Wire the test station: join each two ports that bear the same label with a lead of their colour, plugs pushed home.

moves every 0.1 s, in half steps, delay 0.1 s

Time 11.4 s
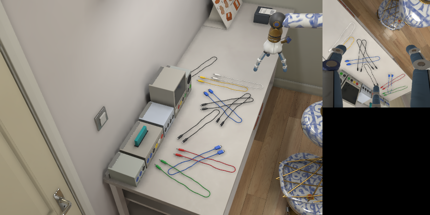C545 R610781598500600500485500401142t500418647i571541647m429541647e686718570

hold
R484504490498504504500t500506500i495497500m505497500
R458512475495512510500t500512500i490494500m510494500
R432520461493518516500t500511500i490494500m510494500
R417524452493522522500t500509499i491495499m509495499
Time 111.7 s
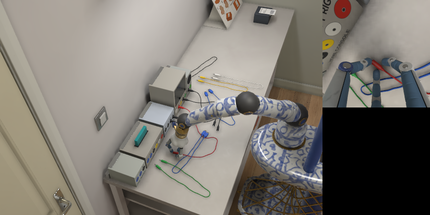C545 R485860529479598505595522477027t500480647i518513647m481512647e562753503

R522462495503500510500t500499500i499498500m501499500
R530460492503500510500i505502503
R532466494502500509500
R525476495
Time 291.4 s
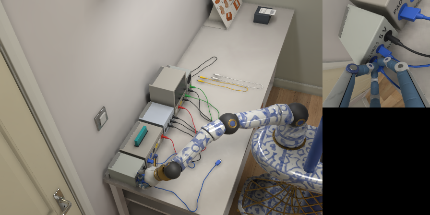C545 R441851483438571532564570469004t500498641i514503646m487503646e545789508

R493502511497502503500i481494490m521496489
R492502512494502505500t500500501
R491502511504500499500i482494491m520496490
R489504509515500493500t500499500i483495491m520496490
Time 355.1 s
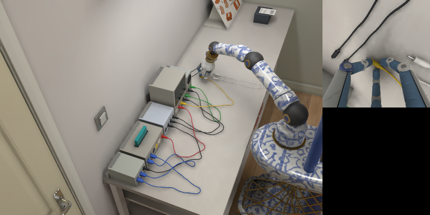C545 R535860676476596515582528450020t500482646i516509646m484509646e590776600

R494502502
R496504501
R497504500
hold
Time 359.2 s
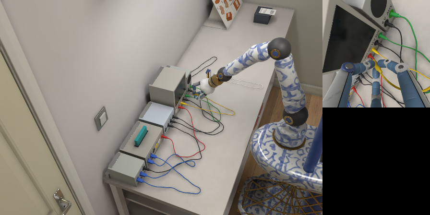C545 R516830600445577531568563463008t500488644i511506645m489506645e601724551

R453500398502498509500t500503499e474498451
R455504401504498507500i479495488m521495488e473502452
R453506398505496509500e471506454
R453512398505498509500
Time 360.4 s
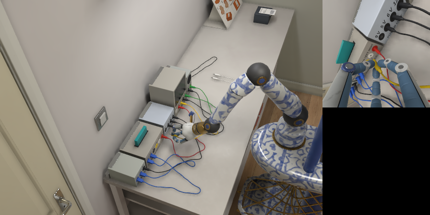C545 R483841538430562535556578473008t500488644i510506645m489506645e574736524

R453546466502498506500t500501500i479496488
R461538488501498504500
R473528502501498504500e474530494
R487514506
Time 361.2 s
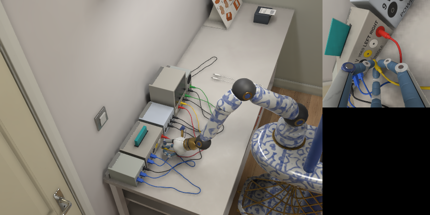C545 R471853530426557535552582476008t500488644i510506645m490506645e561749519

R490496506497498497500
R488496508
R490496506
R491498505t500501500
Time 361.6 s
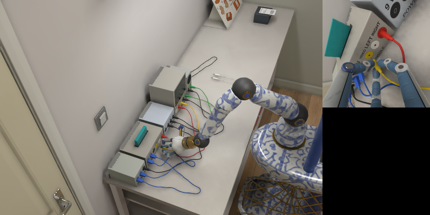C545 R469852531426559534553581475008t500488644i510506645m490506645e561749520

R492500506
R491500505
R491500505
hold
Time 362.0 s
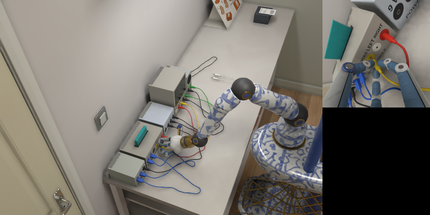C545 R467852532426559534553581475008t500488644i510506645m490506645e560749521

hold
hold
hold
R494498502t500507497i470491478m529490479
R491498505t500508496i468490476m531489477
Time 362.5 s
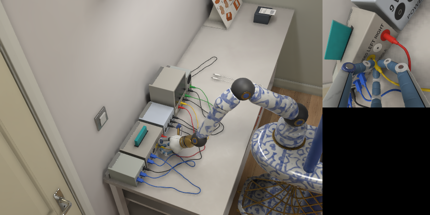C545 R467852532426559534553581475008t500488644i511506645m490506645e560750521

R487500506
R485500507i470491478m530490478
R485502507i471491479m529491479
R487500509
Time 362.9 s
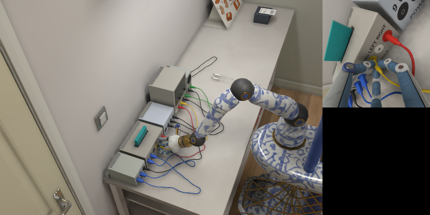C545 R465852533427559534554581475007t500490643i510507645m490506645e559750521

R487500509t500505498
Ri470490479
Rt500504498
Ri470490478
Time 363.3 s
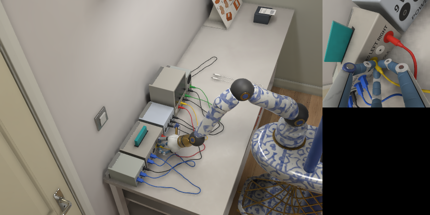C545 R464852533427559534554581475007t500490643i510507645m490507645e559751522

Rt500503499i476492485m522490486
R497500503t500501500i491497496m509497496
R498498501t500499500i500500501m500501500
R498498501t500499500i501501500m500501500
R500500503t500498500i501501500m499501500
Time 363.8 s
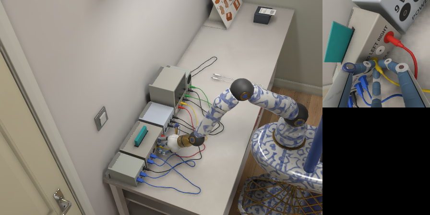C545 R464852533427559534553581475009t500489644i511507646m489508645e559751522

R506502500505500509500t500497500i501501499m499501499
R512504495508500519500i501501499
R516504491511502525500t500499500
R516504491513502528500
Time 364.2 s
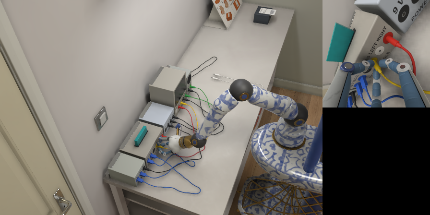C545 R465852533423553536548585478014t500486643i513509645m486509645e558752522

R516504491513500528500
R515504493512500529500t500498501i502501501m499500501
R515504493513500531500t500496502i503501501m497501501e473548496
R515504493513500528500t500495502i504501501m497501501e472552508
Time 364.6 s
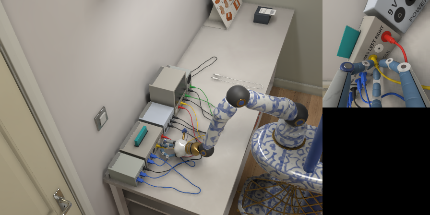C545 R469853532414532540529595486015t500486644i513509645m487509645e554758518

R509504498509500516500t500496502i503501501m497501501e483534504
R503502500504500507500t500497501m498500501e493514501
hold
hold
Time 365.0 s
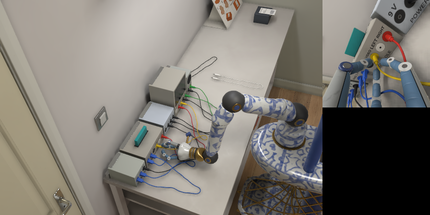C545 R470853530411518541516598492023t500481646i517510646m483510646e551765519

R501502502t500502500i499499500m502499500e498502507
Rt500504500i497498500m504497500e496504514
hold
Rt500504500i497498500m504497500
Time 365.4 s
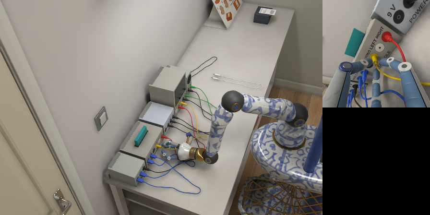C545 R471853531411517542516598492021t500482646i516509646m484509647e550766520

Rt500504500i497498500m505498500
Rt500504500i497498500m505498500
R500498500t500504501i497498501m504498500e500500506
R497494500t500503501i496498501e499500514
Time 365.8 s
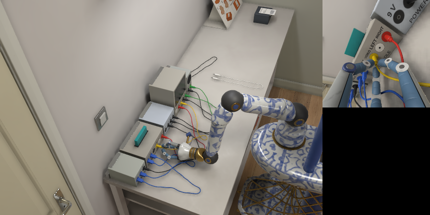C545 R471853531411517542516598492011t500487646i512507646m489506647e550766520

R493496501t500501499i498499499m503498498e497502518
R490498503t500507496i491495495m510494495e497504521
R490500506t500501500i498499500m501499500e497506521
R487498509e497506518
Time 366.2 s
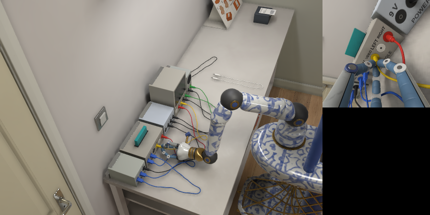C545 R469853531411518542516598492003t500491645i510505646m492504646e550766524

R484498509t500502499i494498497m506497497e498504513
R485500507t500508495i487493492m513493492
R484500509t500505498i492496496m509495496
R484500509
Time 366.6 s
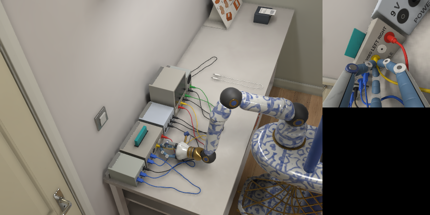C545 R468852531411518542516598492003t500492646i510505646m492504646e549767526

R485500510
Rt500504498m508496496
R485500510
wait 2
R492500506t500500499i495498497m504498497
R498498501t500493500i502501499m497502499
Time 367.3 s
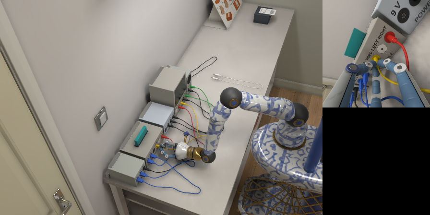C545 R468852531411518541516598492004t500492646i510506646m492504646e549767527

R498498501t500489501i507504500m492505500
R498498501499502498500t500489502i508504501m491506501
R503498500495500488500t500494501i508504501m492505501
R507496496492500478500i503502500m496502500
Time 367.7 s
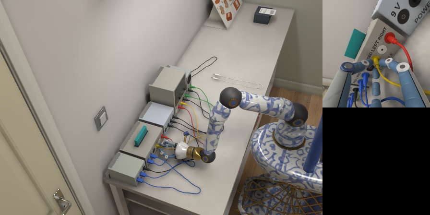C545 R467852532411518542516598492019t500482646i515509646m485508646e549767527

R512486495488500474500m499500500
R513478494487500472500i499500500m501500500
R513474494485500470500
R513474497485500470500
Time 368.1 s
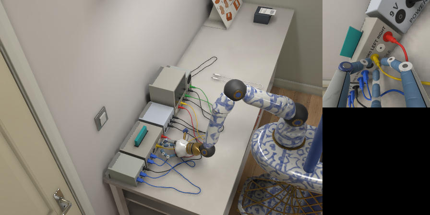C545 R470850531416537540533593484025t500480647i518511646m482510646e555756530

R510472497487500472500
R510472497488500471500
R509472495488500471500
R507474496488500474500
